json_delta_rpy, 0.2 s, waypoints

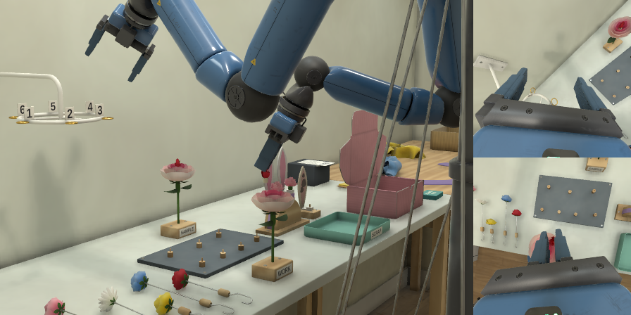R 370 -52 1024, 45 12 -88, 26 -96 0, 16. L 648 118 1246, 68 -14 -72, -67 -52 -53, 94. Base. Camera -385 1310 1296, 51 -84 -16, -86 -52 0

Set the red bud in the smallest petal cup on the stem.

{"right": {"position": {"x": -30.3, "y": 21.6, "z": -14.4}, "rotation": {"roll": 0.2, "pitch": 0.1, "yaw": 5.2}, "grip": 0.15}, "left": {"position": {"x": 0.5, "y": 0.5, "z": -0.7}, "rotation": {"roll": 0.0, "pitch": 0.1, "yaw": -0.5}}}
